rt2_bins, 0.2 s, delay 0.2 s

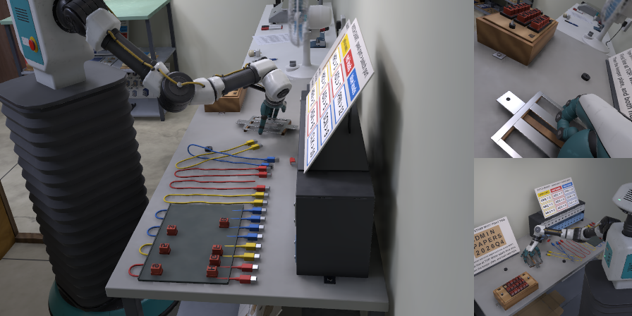R 454 -442 856, -13 19 -97, 82 58 0, 67, tips 22 -2 124, 20 42 64, 5 119 123, -12 115 119, -38 123 85. Base. Camera -658 -1494 1570, 59 64 -48, 71 -70 -7

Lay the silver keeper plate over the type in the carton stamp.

0 128 128 149 128 128 128 117 128 128 128 128 128 128 128 128 128 128 128 128 128 128 128 128 128 128
